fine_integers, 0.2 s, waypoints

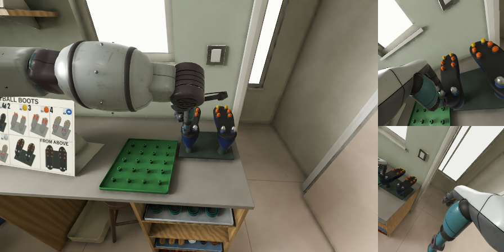R 469 -433 469, 0 0 -100, 100 0 0, 119, tips 21 -14 152, 30 130 154, 6 130 155. L 710 48 172, 7 3 -100, -94 -32 -7, 10, tips 21 -36 153, 23 -79 155, 9 -54 93. Base. Head 3 36. Camera 244 5 513, 81 4 -59, 5 -100 0
46892,-43293,46927,22186,22199,-3,11900,2128,-1360,15190,2995,12960,15360,574,13026,15451,71006,4849,17250,-25060,17906,-616,988,2140,-3622,15322,2328,-7900,15460,897,-5400,9277,0,0,0,528,6278

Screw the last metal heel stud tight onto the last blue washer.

46881,-43289,46930,22186,22198,-5,11900,2124,-1353,15192,2996,12954,15362,572,13022,15453,71016,4797,17343,-24247,19017,-659,316,2143,-4144,15321,2328,-7504,15460,895,-5387,9219,-8,-2,-1,530,6278
